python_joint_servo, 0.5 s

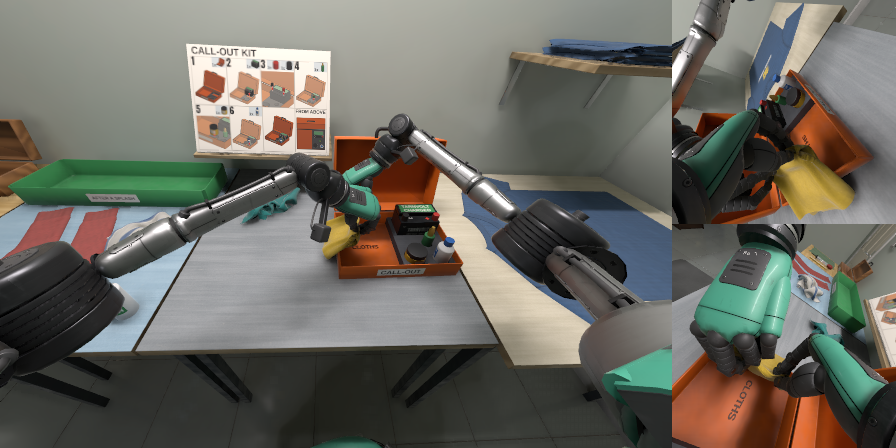R joints 76 38 -52 62 98 -89 -57, 596 -214 913, -14 1 -99, 20 98 -2, 1, tips 14 37 126, 24 50 125, 7 56 124, -10 43 56, -22 42 51. L joints 83 4 -77 75 80 -53 -44, 529 -202 913, 35 -13 -93, 22 97 -5, 0, tips 15 -41 125, 24 -56 125, 8 -54 127, -10 -43 56, -22 -42 51. Torso joints 220. Base. Head -16 33. Camera 165 -25 1278, 71 -23 -66, -27 -96 4
right.servo_j([1.334, 0.665, -0.914, 1.088, 1.708, -1.554, -0.988])
right.gripper.move(0.001)
right.move_thumb(0.014, 0.037, 0.126)
right.move_index(0.024, 0.050, 0.125)
right.move_middle(0.007, 0.056, 0.124)
right.move_ring(-0.010, 0.043, 0.056)
right.move_little(-0.022, 0.042, 0.051)
left.servo_j([1.453, 0.074, -1.336, 1.315, 1.394, -0.930, -0.772])
left.gripper.move(0.000)
left.move_thumb(0.015, -0.041, 0.125)
left.move_index(0.024, -0.056, 0.125)
left.move_middle(0.008, -0.054, 0.127)
left.move_ring(-0.010, -0.043, 0.056)
left.move_little(-0.022, -0.042, 0.051)
torso.move(0.220)
base.move(0.000, 0.000, 0.000)
head.move(-0.280, 0.570)

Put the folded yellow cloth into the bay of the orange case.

right.servo_j([1.308, 0.689, -0.930, 1.065, 1.678, -1.562, -1.046])
right.gripper.move(0.000)
right.move_thumb(0.017, 0.060, 0.117)
right.move_index(0.021, 0.041, 0.122)
right.move_middle(0.006, 0.051, 0.122)
left.servo_j([1.390, 0.010, -1.339, 1.236, 1.397, -0.864, -0.837])
left.move_thumb(0.017, -0.061, 0.118)
left.move_index(0.022, -0.050, 0.123)
left.move_middle(0.006, -0.042, 0.121)
left.move_little(-0.021, -0.042, 0.051)
head.move(-0.279, 0.570)
